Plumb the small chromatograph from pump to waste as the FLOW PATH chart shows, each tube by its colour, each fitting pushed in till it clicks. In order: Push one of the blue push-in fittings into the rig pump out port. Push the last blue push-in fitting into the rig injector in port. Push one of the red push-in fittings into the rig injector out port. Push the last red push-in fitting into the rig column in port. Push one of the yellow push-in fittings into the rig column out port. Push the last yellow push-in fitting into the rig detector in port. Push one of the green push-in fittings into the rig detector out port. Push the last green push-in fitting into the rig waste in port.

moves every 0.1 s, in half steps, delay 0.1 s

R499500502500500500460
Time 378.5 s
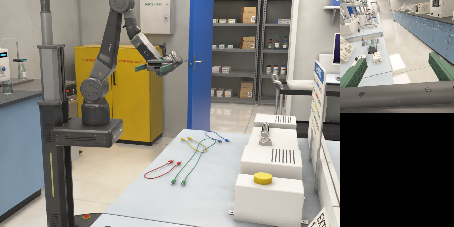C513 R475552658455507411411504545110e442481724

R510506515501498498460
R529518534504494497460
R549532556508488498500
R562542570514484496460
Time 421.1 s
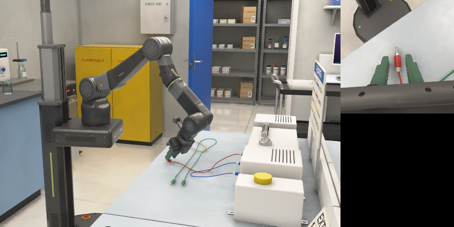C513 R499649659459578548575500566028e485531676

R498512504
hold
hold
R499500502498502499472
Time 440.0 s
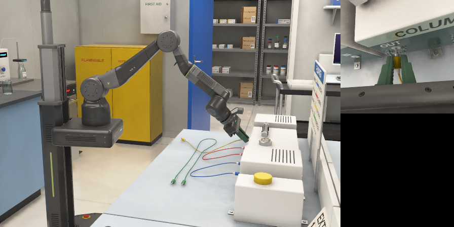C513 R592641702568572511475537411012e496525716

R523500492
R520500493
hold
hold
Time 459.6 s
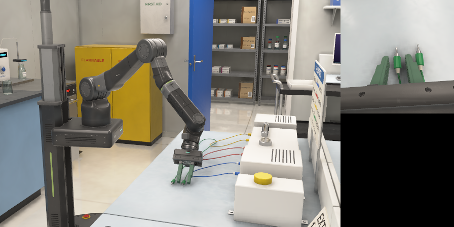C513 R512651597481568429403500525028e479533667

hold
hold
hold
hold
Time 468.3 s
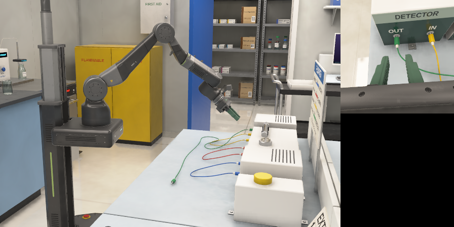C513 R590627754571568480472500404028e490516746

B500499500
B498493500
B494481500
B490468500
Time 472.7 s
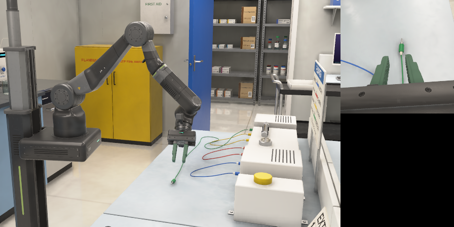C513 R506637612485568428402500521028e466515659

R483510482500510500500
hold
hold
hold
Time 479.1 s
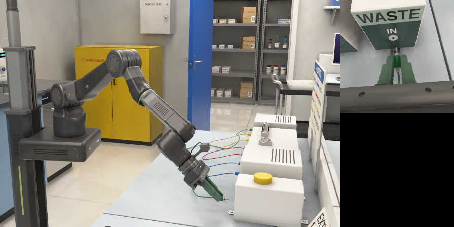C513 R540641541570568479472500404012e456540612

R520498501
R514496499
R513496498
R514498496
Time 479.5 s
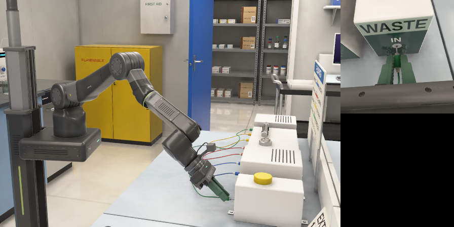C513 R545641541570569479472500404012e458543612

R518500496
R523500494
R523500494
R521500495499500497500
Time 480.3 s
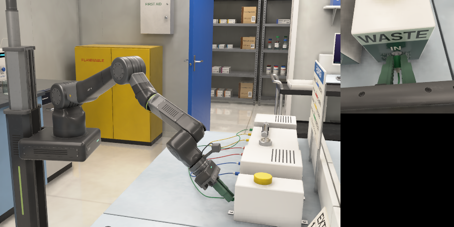C513 R548641540570569481473501404012e460547612

R499498502
R495498504
R495498504
hold
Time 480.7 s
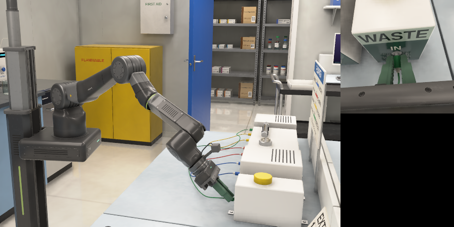C513 R548641540570568480472500404012e459546612

hold
R495498504500500500516
hold
hold
hold
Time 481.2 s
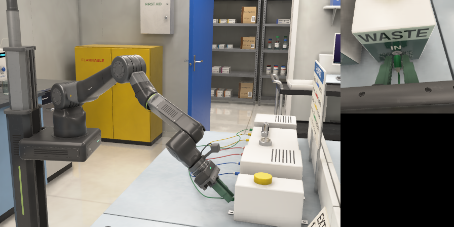C513 R547641540570568479472500404027e459545612

hold
hold
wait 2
R486474506
R467450512
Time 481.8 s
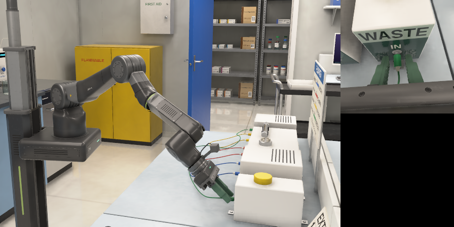C513 R547641540570568480472500404028e459545612

R450428516
R439424520
R432424520
R427426522
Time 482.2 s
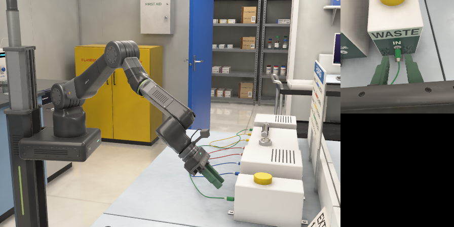C513 R538628543570568479472500404028e452530615

R424430523
R426434524
R439448520
R454464514
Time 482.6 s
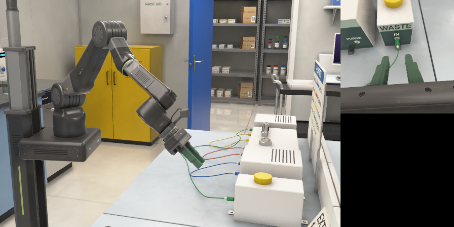C513 R522613547571568479472500404028e440513620

R475482509
hold
R499498502
hold
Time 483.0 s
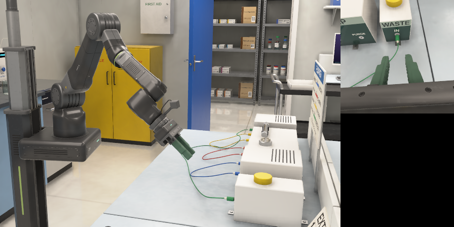C513 R516608549570568479472500404028e436508623

hold
hold
hold
hold
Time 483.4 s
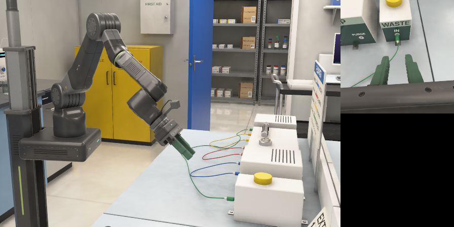C513 R516608549570568480472500404028e436508622

hold
hold
hold
hold
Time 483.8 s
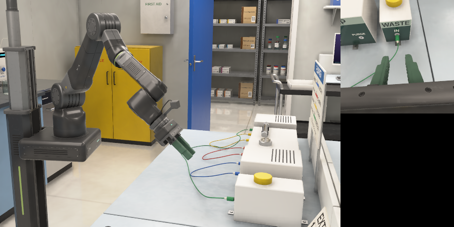C513 R516608549570568480472500404028e436508622

done
